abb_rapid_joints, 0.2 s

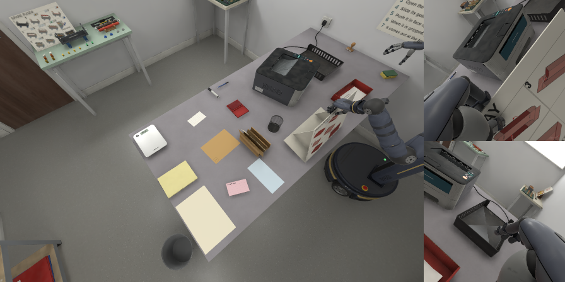R joints 26 51 -20 140 39 -83 45, 469 -201 274, 24 14 -96, 96 14 26, 96, tips 15 -13 123, 21 105 125, 4 106 125, -13 106 122, -28 104 102. L joints 17 53 20 98 71 -92 -24, 491 475 265, 5 -3 -100, -91 41 -5, 0, tips 19 -42 123, 20 -55 126, 3 -49 125, -12 -46 120, -28 -59 109. Torso joints 711. Base. Camera 475 1381 1084, 38 -30 -87, -67 -74 -4
T_ROB_R: MoveAbsJ [26.0,50.8,-19.8,139.9,38.5,-83.2,44.9], vmax, fine, tool0;
T_ROB_R: g_MoveTo 96.0;
T_ROB_R: Set_thumb [14.9,-12.5,122.6];
T_ROB_R: Set_index [21.0,104.8,124.5];
T_ROB_R: Set_middle [3.6,106.0,125.3];
T_ROB_R: Set_ring [-12.7,106.4,121.6];
T_ROB_R: Set_little [-28.1,104.3,101.9];
T_ROB_L: MoveAbsJ [17.3,52.8,20.2,98.1,70.8,-92.5,-23.8], vmax, fine, tool0;
T_ROB_L: g_MoveTo 0.0;
T_ROB_L: Set_thumb [18.7,-42.3,122.8];
T_ROB_L: Set_index [20.1,-55.0,125.5];
T_ROB_L: Set_middle [3.5,-48.8,124.7];
T_ROB_L: Set_ring [-11.7,-45.8,120.1];
T_ROB_L: Set_little [-27.7,-58.9,108.5];
Set_torso [711.4];
Set_base [0.0,0.0,0.0];

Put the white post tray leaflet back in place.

T_ROB_R: MoveAbsJ [26.3,50.6,-20.1,139.8,38.4,-83.4,44.9], vmax, fine, tool0;
T_ROB_R: Set_thumb [14.9,-12.6,122.5];
T_ROB_R: Set_index [21.0,105.7,124.5];
T_ROB_R: Set_middle [3.6,105.5,125.0];
T_ROB_R: Set_ring [-12.7,106.6,121.6];
T_ROB_R: Set_little [-28.0,103.8,102.1];
T_ROB_L: MoveAbsJ [22.3,52.1,14.3,92.9,68.9,-89.6,-25.7], vmax, fine, tool0;
T_ROB_L: Set_thumb [8.6,-70.4,106.7];
T_ROB_L: Set_index [19.3,-33.3,115.3];
T_ROB_L: Set_middle [5.3,-38.8,118.7];
T_ROB_L: Set_ring [-11.6,-44.4,119.5];
